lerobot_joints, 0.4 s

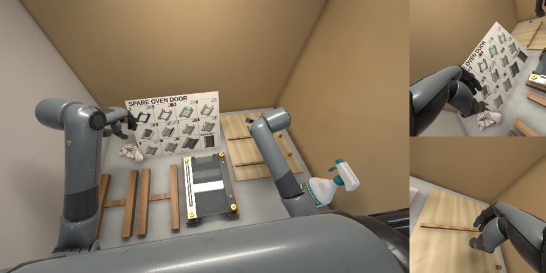R joints -1 17 -7 108 -6 -75 40, 530 -334 112, 0 1 -100, 88 -48 -1, 26, tips 17 25 124, 25 68 125, 6 68 125, -13 40 67. L joints 6 16 -3 130 27 -96 -4, 501 219 248, 0 0 -100, -90 43 0, 25, tips 17 -26 123, 25 -68 124, 6 -68 124, -13 -41 67. Torso joints 794. Base. Camera 122 -10 707, 57 -8 -82, -14 -99 0
{"right_j1.pos": -1.3, "right_j2.pos": 16.8, "right_j3.pos": -6.9, "right_j4.pos": 108.1, "right_j5.pos": -5.9, "right_j6.pos": -75.5, "right_j7.pos": 40.4, "right_grip.pos": 28, "right_thumb_x.pos": 16.8, "right_thumb_y.pos": 25.4, "right_thumb_z.pos": 124.0, "right_index_x.pos": 25.5, "right_index_y.pos": 68.4, "right_index_z.pos": 124.8, "right_middle_x.pos": 5.6, "right_middle_y.pos": 68.1, "right_middle_z.pos": 125.3, "right_ring_x.pos": -13.1, "right_ring_y.pos": 40.5, "right_ring_z.pos": 66.5, "left_j1.pos": 6.2, "left_j2.pos": 16.5, "left_j3.pos": -3.3, "left_j4.pos": 129.9, "left_j5.pos": 26.6, "left_j6.pos": -95.7, "left_j7.pos": -4.3, "left_grip.pos": 27, "left_thumb_x.pos": 16.9, "left_thumb_y.pos": -25.8, "left_thumb_z.pos": 123.1, "left_index_x.pos": 25.4, "left_index_y.pos": -67.7, "left_index_z.pos": 124.2, "left_middle_x.pos": 5.6, "left_middle_y.pos": -67.9, "left_middle_z.pos": 124.3, "left_ring_x.pos": -13.1, "left_ring_y.pos": -40.5, "left_ring_z.pos": 66.9, "t1.pos": 793.6, "forward.pos": 0.0, "left.pos": 0.0, "turn_left.pos": 0.0}

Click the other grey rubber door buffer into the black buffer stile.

{"right_j1.pos": 14.9, "right_j2.pos": 21.1, "right_j3.pos": 0.0, "right_j4.pos": 83.7, "right_j5.pos": -5.0, "right_j6.pos": -71.4, "right_j7.pos": 46.5, "right_grip.pos": 28, "right_thumb_x.pos": 16.9, "right_thumb_y.pos": 24.7, "right_thumb_z.pos": 123.9, "right_index_x.pos": 25.6, "right_index_y.pos": 68.7, "right_index_z.pos": 124.8, "right_middle_x.pos": 5.6, "right_middle_y.pos": 68.2, "right_middle_z.pos": 125.2, "right_ring_x.pos": -13.3, "right_ring_y.pos": 40.4, "right_ring_z.pos": 66.6, "left_j1.pos": 6.2, "left_j2.pos": 16.4, "left_j3.pos": -3.4, "left_j4.pos": 129.8, "left_j5.pos": 26.5, "left_j6.pos": -95.6, "left_j7.pos": -4.3, "left_grip.pos": 27, "left_thumb_x.pos": 16.1, "left_thumb_y.pos": -25.9, "left_thumb_z.pos": 123.1, "left_index_x.pos": 25.6, "left_index_y.pos": -68.2, "left_index_z.pos": 124.3, "left_middle_x.pos": 5.6, "left_middle_y.pos": -68.6, "left_middle_z.pos": 124.8, "left_ring_x.pos": -13.2, "left_ring_y.pos": -40.5, "left_ring_z.pos": 67.0, "t1.pos": 794.5, "forward.pos": -0.1, "left.pos": 0.0, "turn_left.pos": 0.0}
